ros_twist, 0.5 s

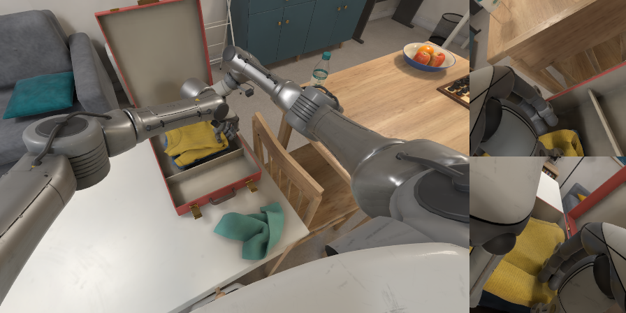R 759 -220 58, 3 16 -99, 19 97 16, 24, tips 15 31 134, 25 71 135, 6 71 135, -11 71 131. L 636 -226 57, -4 15 -99, -24 96 16, 25, tips 15 -29 134, 24 -72 135, 6 -69 135, -11 -72 131. Base. Head -24 53. Camera 124 -32 682, 54 -25 -80, -41 -91 0

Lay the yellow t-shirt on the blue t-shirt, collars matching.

right_twist: {linear: {x: 0.000, y: 0.003, z: 0.008}, angular: {x: 0.00, y: 0.00, z: 0.00}}
right_gripper: {position: 0.024}
right_thumb: {thumb_x: 0.000, thumb_y: 0.000, thumb_z: 0.000}
right_index: {index_x: 0.000, index_y: 0.000, index_z: 0.000}
right_middle: {middle_x: 0.000, middle_y: 0.000, middle_z: 0.000}
right_ring: {ring_x: 0.000, ring_y: 0.000, ring_z: 0.000}
left_twist: {linear: {x: 0.000, y: -0.002, z: 0.009}, angular: {x: 0.00, y: 0.00, z: 0.00}}
left_gripper: {position: 0.029}
left_thumb: {thumb_x: 0.000, thumb_y: 0.000, thumb_z: 0.000}
left_index: {index_x: 0.000, index_y: 0.000, index_z: 0.000}
left_middle: {middle_x: 0.000, middle_y: -0.003, middle_z: 0.000}
left_ring: {ring_x: 0.000, ring_y: 0.000, ring_z: 0.000}
cmd_vel: {linear: {x: 0.000, y: 0.000}, angular: {z: 0.000}}
head: {pan: 0.00, tilt: 0.00}
